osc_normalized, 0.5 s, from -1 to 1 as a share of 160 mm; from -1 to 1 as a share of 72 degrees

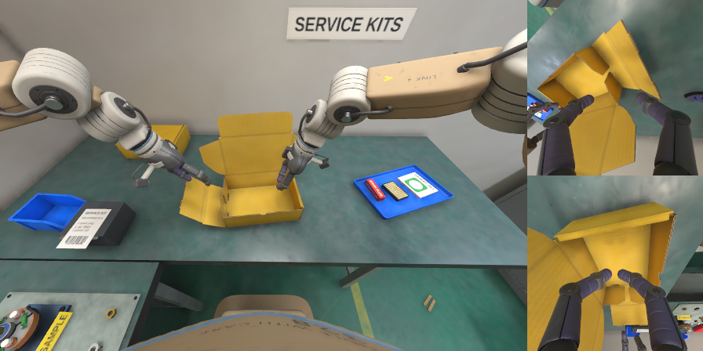R 452 -49 910, 5 34 -94, -99 13 0, 8, tips 0 -13 146, 0 11 147. L 428 193 948, 16 -35 -92, 42 87 -26, 63, tips 0 40 146, 0 -40 146. Base. Head 0 48. Camera 104 1 1332, 66 0 -75, 0 -100 0

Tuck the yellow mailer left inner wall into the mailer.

[0.010, 0.077, -0.414, -0.005, -0.017, 0.154, 1.00, 0.000, 0.037, 0.000, 0.000, -0.022, -0.006, -0.162, 0.557, -0.320, -0.259, 0.144, 0.328, 0.00, 0.000, 0.000, 0.000, 0.000, 0.000, 0.000, 0.000, 0.000, 0.000, 0.000, 0.000]
